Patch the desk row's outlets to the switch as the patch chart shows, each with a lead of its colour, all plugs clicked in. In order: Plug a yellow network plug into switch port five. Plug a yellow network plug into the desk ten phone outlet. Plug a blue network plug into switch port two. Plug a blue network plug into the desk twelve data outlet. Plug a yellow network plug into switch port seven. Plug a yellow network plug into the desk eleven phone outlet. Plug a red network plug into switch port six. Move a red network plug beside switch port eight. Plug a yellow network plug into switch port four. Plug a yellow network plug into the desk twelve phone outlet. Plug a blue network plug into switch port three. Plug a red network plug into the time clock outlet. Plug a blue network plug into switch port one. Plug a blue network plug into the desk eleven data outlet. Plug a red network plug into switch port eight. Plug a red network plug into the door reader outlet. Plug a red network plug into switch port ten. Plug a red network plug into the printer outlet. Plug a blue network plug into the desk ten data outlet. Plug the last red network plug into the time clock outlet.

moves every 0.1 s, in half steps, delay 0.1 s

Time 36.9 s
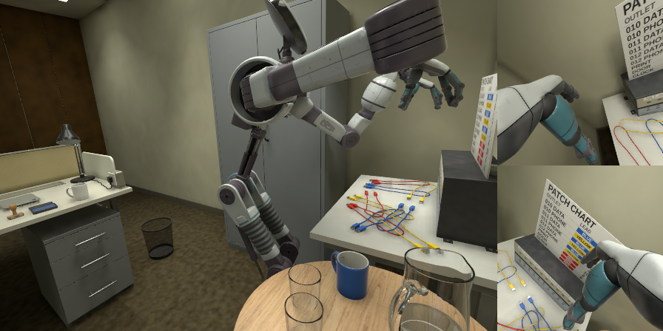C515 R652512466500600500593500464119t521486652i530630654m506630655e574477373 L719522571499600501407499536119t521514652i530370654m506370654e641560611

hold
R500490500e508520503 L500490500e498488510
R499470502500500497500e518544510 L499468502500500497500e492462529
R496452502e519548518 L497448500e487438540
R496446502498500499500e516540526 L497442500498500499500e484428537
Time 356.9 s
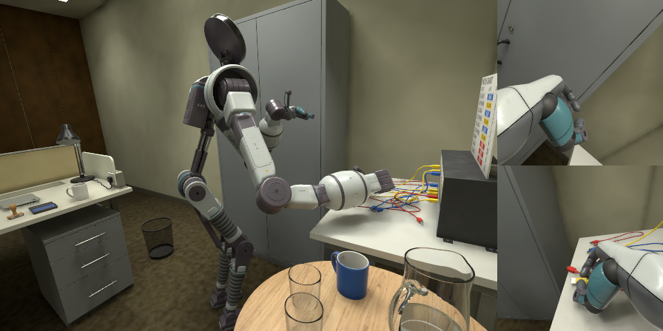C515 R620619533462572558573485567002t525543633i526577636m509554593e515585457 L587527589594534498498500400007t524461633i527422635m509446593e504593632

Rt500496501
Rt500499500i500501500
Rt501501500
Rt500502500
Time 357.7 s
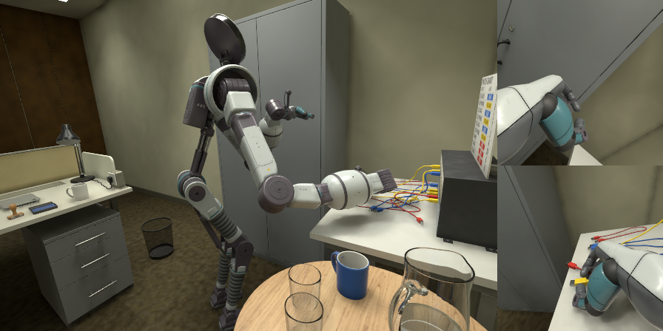C515 R621620532452572550569496572007t524539634i526578635m509554593e523581456 L587526589594534499498500400007t524461633i527422635m509446593e505592632

R503508500t500501500i500499501
Rt500505500i500496501
R497500500498500499500i500495500
Ri501494500
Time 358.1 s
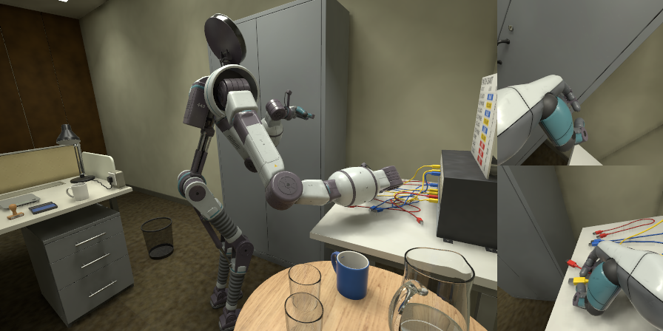C515 R621621532449572547567500574002t524542634i526575636m509554593e526580456 L587526589594534498498500400007t524461633i527422635m509446593e504593632

Rt501502498i501496498m500500499
Rt501510494i502489494m500500497
Rt502517491i503483490m500499496
Rt503519490i504482490m500500496
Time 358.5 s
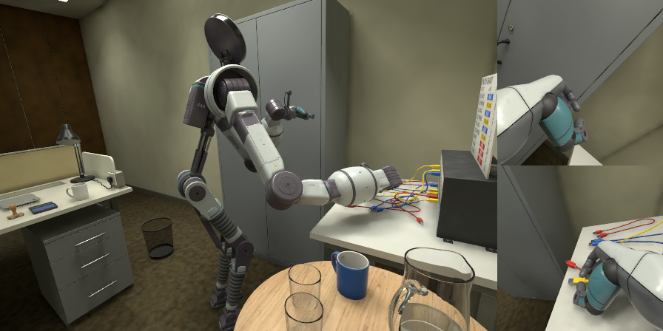C515 R621621532449572546567500574000t524543633i527573635m509554590e526580456 L587527589594534498498500400007t524461633i527422635m509446593e505593632

Rm500500496
Rm500500496
Rt502520490i504481490m500500496
Ri504481489m500500496
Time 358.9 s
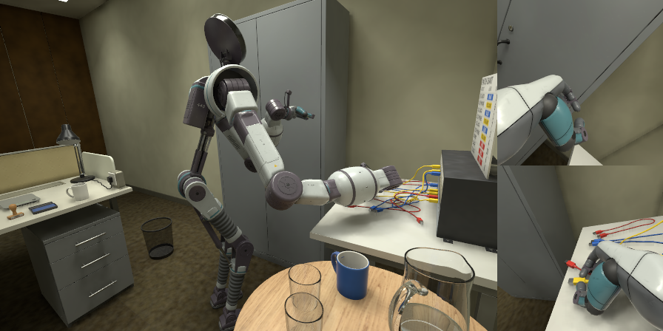C515 R621621532449572546567500574000t524543633i527573635m509554585e526580456 L587526589594534498498500400007t524461633i527422635m509446593e505593632

hold
R500498500t503520489m500500496
R504476498
R509450497500496500500
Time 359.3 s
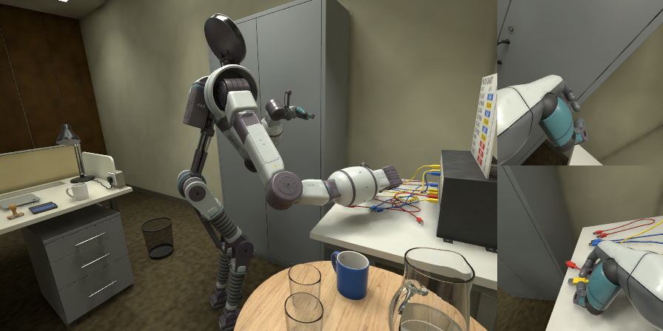C515 R621619532449572546567500574000t524543633i527573636m509554580e526580455 L587527589594534498498500400007t524461633i527422635m509446593e504593632

R517440497500476500500i504480488m500501498
R519446497500454500500
R524452497499444502500
R525462496499442502500
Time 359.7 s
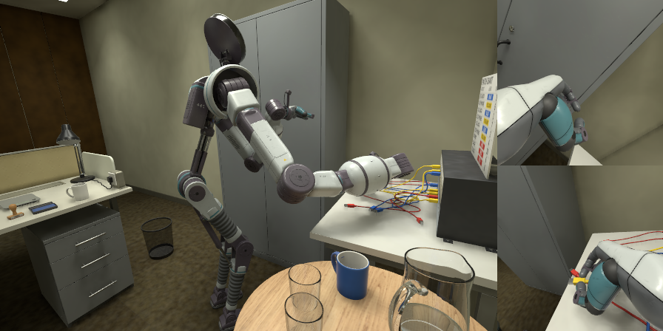C515 R624607531438572530544500590000t524543633i527572636m509555579e543573458 L587526589594534499499500400007t524461633i527422635m509446593e505592632

R525466496499442502500e608450548
R521468495499440502500e606438544
R520470492499440502500e599428540
R520474492499442502500e592426540
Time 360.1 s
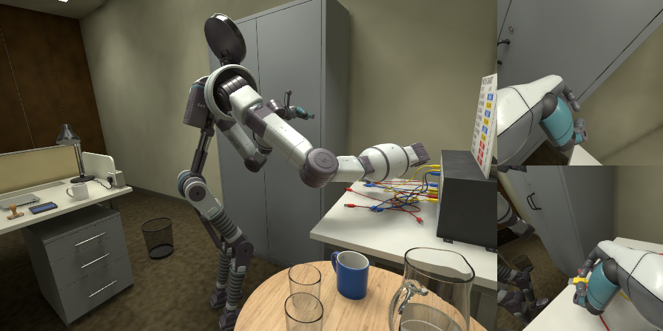C515 R628600528431572501501500600000t524543633i527572636m509555579e564560467 L587526589594534499499500400007t524461633i527422635m509446593e505592632

R519480494498450499500e575434535
R513484495498458499500e562432524
R511486495498462499500e557422516
R510488492500464500500e556416515
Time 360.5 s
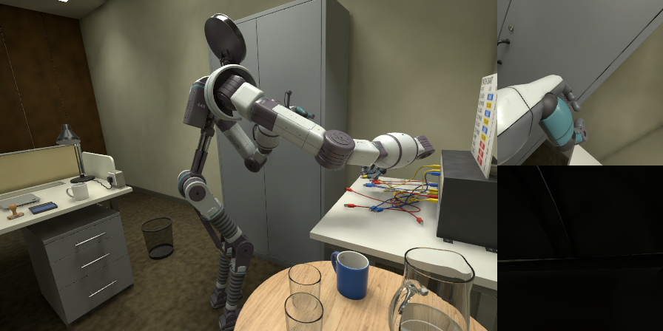C515 R632597526434572478468500595000t524543633i527572636m509555579e579545473 L587526589594534499499500400007t524461633i527422635m509446593e504592632

R510490492500466500500e552418517
R509490494498466499500e547422523
R510488492498464499500e545422529
R510490492500462500500e542422537
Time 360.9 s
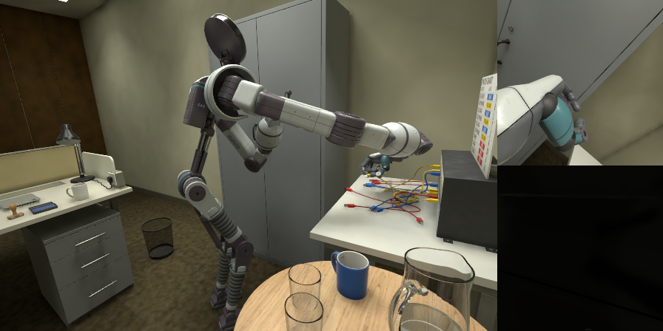C515 R634594524443572461444500583000t524543633i527572636m509555579e589527478 L587526589594534499499500400007t524461633i527422635m509446593e505592632

R509492491500460500500e539428539
R510488492498456499500e533430543
R510488490498450499500e533430547
R512486486498444499500e526434543
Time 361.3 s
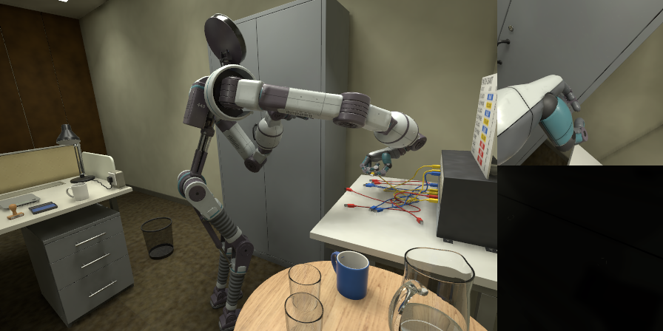C515 R637592521459572444420500560000t524543633i527572636m509555579e597512487 L587526589594534499499500400007t524461633i527422635m509446593e505592632

R512486486498442499500e519444535
R510488485499440502500e513456526
R510488482499440502500e508464510
R508492481498440499500e502470497
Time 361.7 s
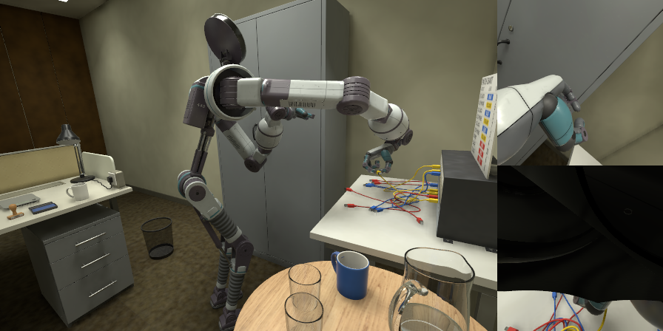C515 R641589516486572432402500520000t524543633i527572636m509555579e600501491 L587527589594534498498500400007t524461633i527422635m509446593e505593632

R511492481498440499500e498468489
R512490479498440499500
R510492475498442499500
R512490472498442499500
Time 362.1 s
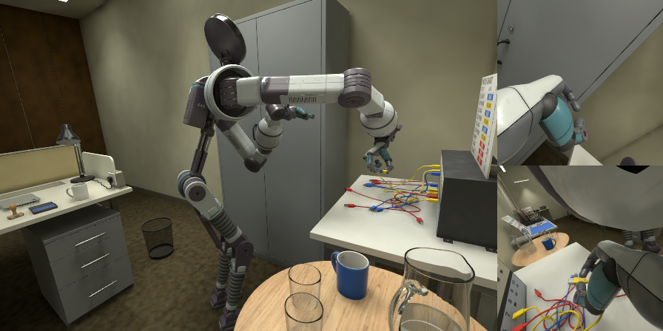C515 R645587511518572433403501475000t524543633i527572636m509555579e599494487 L587527589594534498498500400007t524461633i527422635m509446593e504593632

R513492470500440500500e485468458
R517492465500440500500e483468454
R521490459501442498500e475468441
R532492447501452498500e471484436
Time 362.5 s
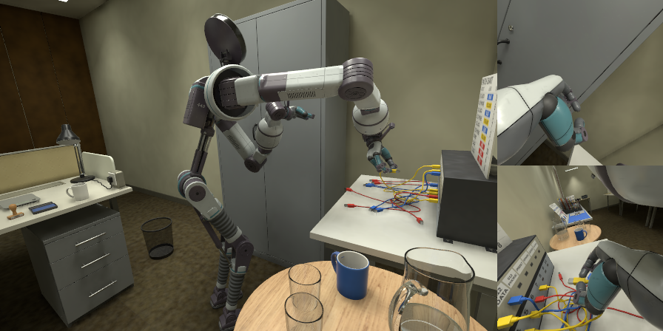C515 R651585503545572447423501436000t524543633i527572636m509555579e594487476 L587527589594534498498500400007t524461633i527422635m509446593e504593632

R553490427500474497500e475498446
R567494418e482502463
R568498428500498500500e489502480
R558504445e498504496
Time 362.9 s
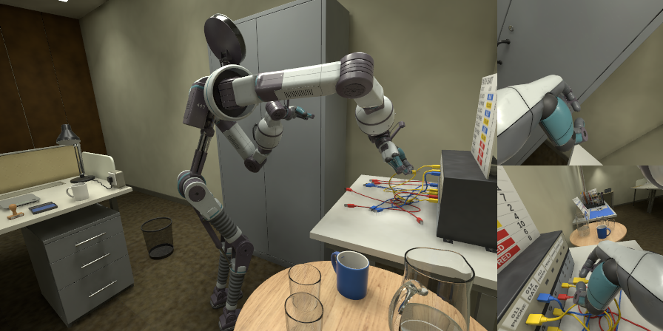C515 R664583487550572452431501428000t524543633i527572636m509555579e590487467 L587526589594534498498500400007t524461633i527422635m509446593e505593632

R545504463
R529506479
hold
hold
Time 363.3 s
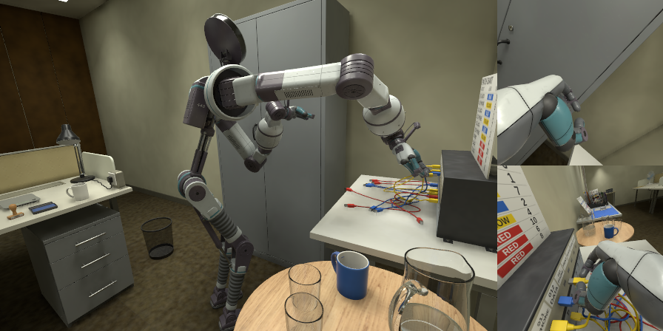C515 R671584481550572452431501428000t524543633i527572636m509555579e591488468 L587527589594534498498500400007t524461633i527422635m509446593e504592632

hold
R502500501
R506500499503500502500
R508498499509502509500
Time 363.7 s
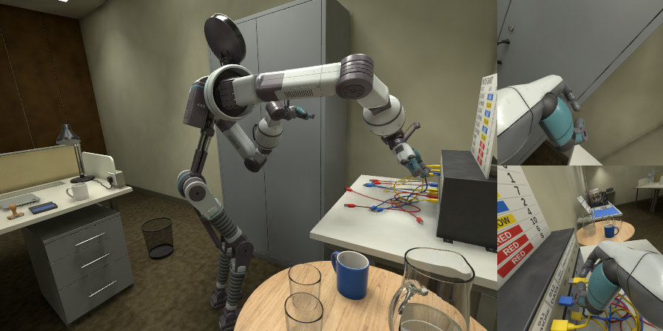C515 R671584481550573453431501428000t524543633i527573636m509555579e590488468 L587527589594534498498500400007t524461633i527422635m509446593e504592632

R509496497509502511500
R511496495508502513500
R511500495
R511500495
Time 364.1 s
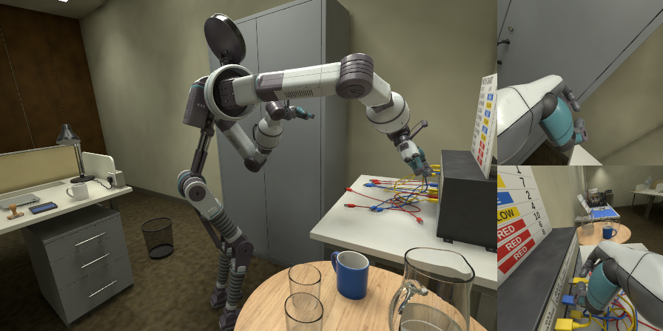C515 R673584481543579457430500429000t524543633i527573636m509555579e591487468 L587526589594534498498500400007t524461633i527422635m509446593e504592632

R509502494
R511502491
R512504489
hold
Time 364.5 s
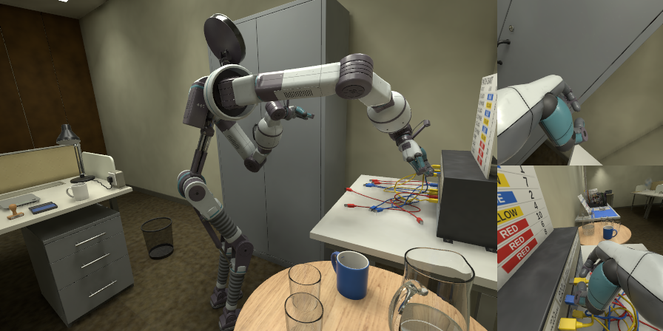C515 R674583480544579457430500429000t522544633i527573636m509555579e591488468 L586526590594534498498500400007t524461633i527422635m509446593e504592633

R510506492
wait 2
R502506497
R496508499
hold
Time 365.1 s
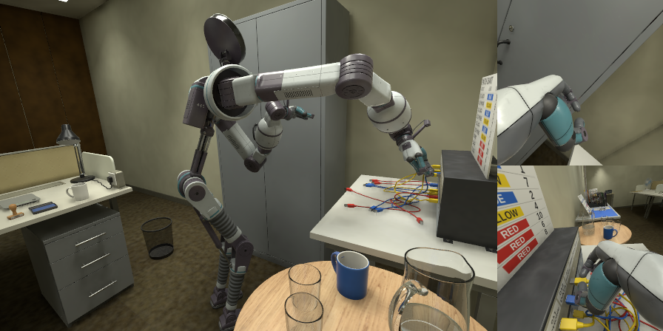C515 R674583480544579457430500429000t522544633i527573636m509555579e591488468 L587526589594534498498500400007t524461633i527422635m509446593e504592632

R497504500
hold
hold
R501502498500500503500
